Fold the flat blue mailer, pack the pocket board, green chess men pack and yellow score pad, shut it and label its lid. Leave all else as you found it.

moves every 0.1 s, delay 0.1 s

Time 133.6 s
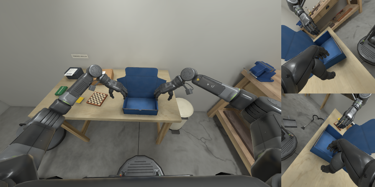C548 R538625349500600500400500504064t515507624i521586625m504586625r487587621l472589609e612575293 L462625353500600500400500505064t515493624i521414626m504414625r488413622l472411609e403593291 E499548

Lt500504501i500494499m500498500
L499499499t499518499i500480495m500487498r500493499l500498499
Lt498530492i500468488m500474493r500479495l499488495
Lt500534484i499470486m500466487r500466489l498477487
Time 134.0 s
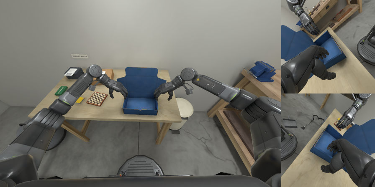C548 R538625349500600500400500504064t515507624i521586625m504586625r487587621l472589609e612575293 L462625353500600500400500505077t515500625i521405624m504409625r488411622l473411609e403593291 E499548

Lt500525484i500477486m500470485r500467486l498471480
Lt501513490r500480490l498477480
Li500494496r500490493
Lt501502497
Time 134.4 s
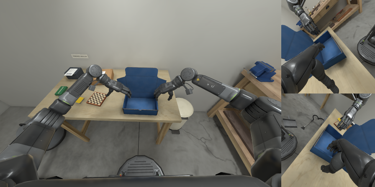C548 R538625349500600500400500504064t515507624i521586625m504586625r487587621l472589609e612575293 L462625353500600500400500505096t514535608i521372608m504372610r488373608l471381591e403593291 E499548

L497499499500498500500t500497502i500502502m500502502r500503503l501503504
L478499501500485500500t500495505i500505505m500505504r500506505
R500499499 L454499503501470499500t500496504m500505504
L436500506501458498500t500497503i500505504m500504504
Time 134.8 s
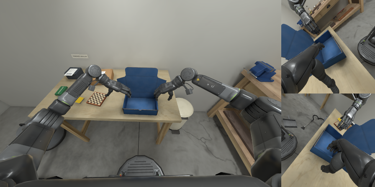C548 R538625349500600500400500504064t515507624i521586625m504586625r487587621l472589609e612575293 L459625353500600500400500499096t515533609i521373609m504372610r488373609l471379588e401593289 E499548

L433501511501455498500t500499500i500501500m501500500
L439502517501456499500t500492505i500505503m500502501
L446503522501459499500t500499501i500501501m500501501
L449505527501460499500t500496502i500503502m500503502
